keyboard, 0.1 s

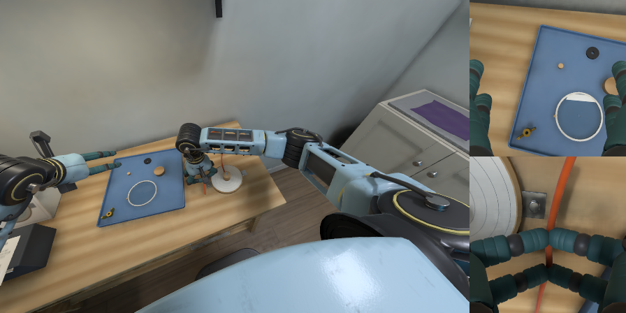R -125 540 299, 0 100 0, -89 0 -46, 0, tips 19 -5 109, 19 8 109, -19 6 109, -19 -6 109. L -417 380 242, -29 76 58, 89 0 45, 112, tips 19 66 131, 19 -66 131, -19 -66 131, -19 66 131. Base. Camera 554, 0 80 60, 100 0 0

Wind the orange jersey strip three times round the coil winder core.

R> d15 r2 s20 q8
